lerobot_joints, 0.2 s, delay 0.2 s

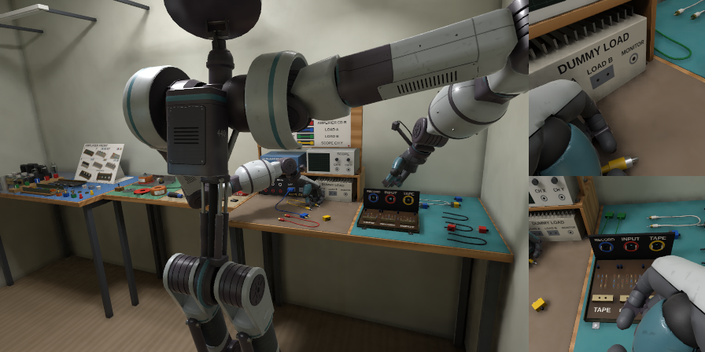R joints 43 106 -60 128 100 -28 42, 414 -412 1044, -16 57 -80, 94 -17 -31, 10, tips 24 37 134, 26 79 135, 9 54 92. L joints 47 17 -46 83 46 -64 24, 702 -77 842, -26 -31 -92, -91 41 12, 10, tips 24 -37 133, 26 -79 134, 8 -54 93. Torso joints 554. Base. Camera -743 -476 1383, 88 41 -24, 41 -91 -6
{"right_j1.pos": 43.1, "right_j2.pos": 106.2, "right_j3.pos": -59.9, "right_j4.pos": 127.8, "right_j5.pos": 99.5, "right_j6.pos": -28.5, "right_j7.pos": 41.7, "right_grip.pos": 8, "right_thumb_x.pos": 24.1, "right_thumb_y.pos": 36.7, "right_thumb_z.pos": 133.7, "right_index_x.pos": 26.0, "right_index_y.pos": 79.5, "right_index_z.pos": 135.3, "right_middle_x.pos": 8.6, "right_middle_y.pos": 54.3, "right_middle_z.pos": 92.5, "left_j1.pos": 47.0, "left_j2.pos": 17.1, "left_j3.pos": -45.5, "left_j4.pos": 83.4, "left_j5.pos": 46.5, "left_j6.pos": -64.1, "left_j7.pos": 24.0, "left_grip.pos": 8, "left_thumb_x.pos": 24.2, "left_thumb_y.pos": -36.6, "left_thumb_z.pos": 133.3, "left_index_x.pos": 26.3, "left_index_y.pos": -79.3, "left_index_z.pos": 134.2, "left_middle_x.pos": 8.4, "left_middle_y.pos": -54.4, "left_middle_z.pos": 93.1, "t1.pos": 553.6, "forward.pos": 0.0, "left.pos": 0.0, "turn_left.pos": 0.0}

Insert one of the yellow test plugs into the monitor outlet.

{"right_j1.pos": 43.1, "right_j2.pos": 106.2, "right_j3.pos": -59.8, "right_j4.pos": 127.9, "right_j5.pos": 99.6, "right_j6.pos": -28.5, "right_j7.pos": 41.7, "right_grip.pos": 8, "right_thumb_x.pos": 24.9, "right_thumb_y.pos": 36.0, "right_thumb_z.pos": 133.5, "right_index_x.pos": 25.6, "right_index_y.pos": 79.4, "right_index_z.pos": 135.2, "right_middle_x.pos": 8.6, "right_middle_y.pos": 54.3, "right_middle_z.pos": 92.6, "left_j1.pos": 47.1, "left_j2.pos": 17.1, "left_j3.pos": -45.6, "left_j4.pos": 83.3, "left_j5.pos": 46.5, "left_j6.pos": -64.3, "left_j7.pos": 24.0, "left_grip.pos": 2, "left_thumb_x.pos": 24.2, "left_thumb_y.pos": -42.6, "left_thumb_z.pos": 133.3, "left_index_x.pos": 26.3, "left_index_y.pos": -75.4, "left_index_z.pos": 135.2, "left_middle_x.pos": 8.4, "left_middle_y.pos": -54.5, "left_middle_z.pos": 93.5, "t1.pos": 553.2, "forward.pos": 0.0, "left.pos": 0.0, "turn_left.pos": 0.0}
